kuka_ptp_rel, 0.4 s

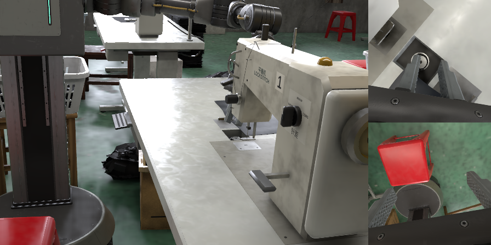R joints 125 28 -121 94 -75 29 152, 553 -260 189, 0 0 -100, 0 -100 0, 110. L joints 63 77 -59 81 -75 16 31, 489 556 36, 28 -38 -88, -88 -47 -8, 29. Torso joints 592. Camera 1556 140 446, -91 24 -35, 23 97 5

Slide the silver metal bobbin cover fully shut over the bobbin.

L: PTP_REL {A1 -3.45, A2 6.16, A3 1.56, A4 14.99, A5 -0.30, A6 -7.29, A7 21.73}
L: GRIP(0.0)
